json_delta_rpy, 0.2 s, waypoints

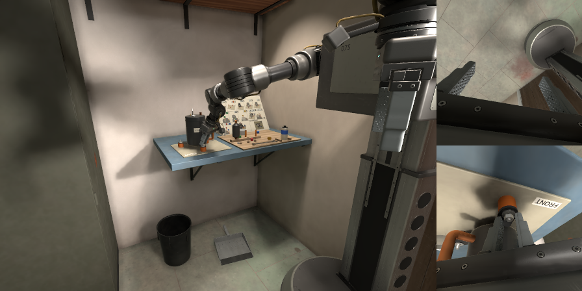R 528 -543 56, 31 -32 -89, 70 71 -1, 21. L 401 300 283, 0 -1 -100, -73 -69 0, 110. Base. Camera 716 525 356, -24 -93 -28, -97 25 -3

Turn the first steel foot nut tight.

{"right": {"position": {"x": 0.5, "y": -1.2, "z": -0.2}, "rotation": {"roll": -0.1, "pitch": -0.7, "yaw": 16.5}}, "left": {"position": {"x": 0.1, "y": -0.3, "z": 0.1}}, "base": {"forward": -0.1, "left": 0.0, "turn_left": 0.0}}
